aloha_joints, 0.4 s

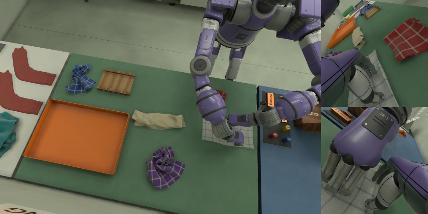R joints 101 11 -79 44 107 -67 -70, 603 14 32, 0 0 -100, -6 100 0, 48, tips 15 16 125, 21 78 126, 4 78 125, -13 79 122. L joints 108 31 -99 86 107 -45 -44, 518 10 32, 1 0 -100, -5 100 0, 48, tips 15 -15 124, 21 -78 125, 3 -78 125, -13 -79 121. Torso joints 398. Base. Camera 880 -323 971, -37 -6 -93, -19 98 2
[1.889, 0.547, -1.722, 1.496, 1.871, -0.788, -0.769, 0.50, 0.015, -0.015, 0.124, 0.021, -0.078, 0.125, 0.003, -0.078, 0.125, -0.013, -0.079, 0.121, 1.768, 0.184, -1.380, 0.769, 1.876, -1.168, -1.222, 0.50, 0.015, 0.016, 0.125, 0.021, 0.078, 0.126, 0.004, 0.078, 0.125, -0.013, 0.079, 0.122, 0.398, 0.000, 0.000, 0.000]

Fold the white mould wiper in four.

[1.870, 0.540, -1.721, 1.482, 1.864, -0.779, -0.781, 0.50, 0.015, -0.015, 0.124, 0.021, -0.078, 0.125, 0.004, -0.078, 0.125, -0.013, -0.078, 0.121, 1.752, 0.174, -1.377, 0.748, 1.871, -1.160, -1.241, 0.50, 0.015, 0.016, 0.125, 0.021, 0.078, 0.126, 0.004, 0.079, 0.125, -0.013, 0.079, 0.122, 0.398, 0.000, 0.000, 0.000]
